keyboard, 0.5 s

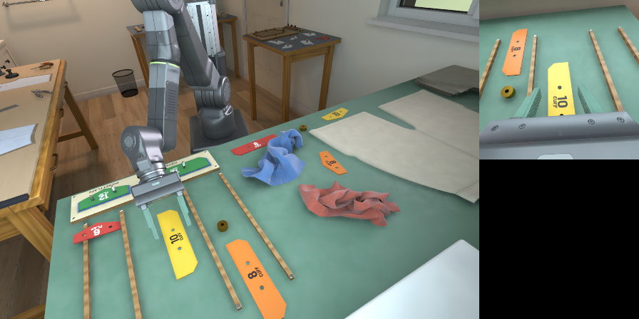R -193 477 370, 34 64 -69, -90 0 -44, 65. Base. Camera 1302, -5 61 79, 100 8 0

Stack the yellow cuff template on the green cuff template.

> a1 f25 w1 q1
